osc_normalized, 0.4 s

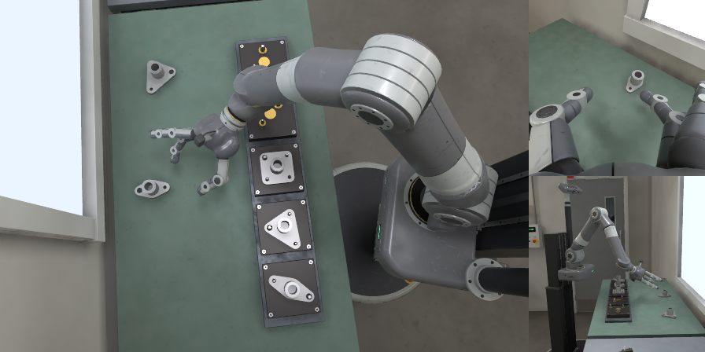R 638 21 128, 51 63 -59, 78 -63 -1, 82, tips 0 -54 176, 30 124 157, 0 52 178, -30 123 159. Camera 424 201 1095, 3 -20 -98, -98 -17 1

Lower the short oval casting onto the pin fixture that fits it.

[0.505, 0.172, -0.067, 0.009, -0.010, -0.060, -0.09, 0.000, 0.000, 0.000, 0.000, 0.000, 0.000, 0.000, 0.000, 0.000, 0.000, 0.000, 0.000]
